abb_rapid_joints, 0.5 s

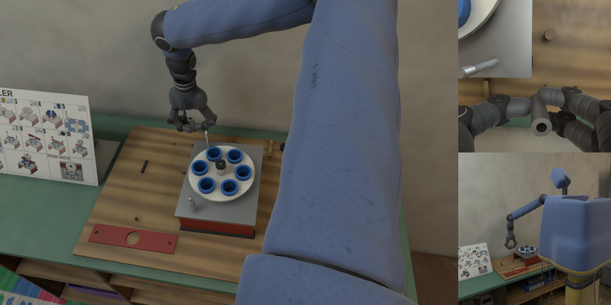R joints 102 16 -123 88 -61 12 80, 832 -44 133, 1 0 -100, 15 99 0, 3, tips 0 -15 158, 15 12 160, -15 11 160. Torso joints 836. Camera 141 -215 907, 61 6 -79, 4 -100 -4
MoveAbsJ [101.8,16.3,-122.9,87.8,-60.8,11.7,80.3], vmax, fine, tool0;
g_MoveTo 3.3;
Set_thumb [0.0,-14.6,158.2];
Set_index [15.2,11.9,160.1];
Set_middle [-15.2,10.5,159.8];
Set_torso [836.0];

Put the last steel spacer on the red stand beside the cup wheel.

MoveAbsJ [108.4,22.9,-121.9,98.5,-63.5,13.3,80.4], vmax, fine, tool0;
g_MoveTo 0.0;
Set_thumb [0.0,-10.5,155.5];
Set_index [15.2,8.3,158.6];
Set_middle [-15.2,7.3,158.3];
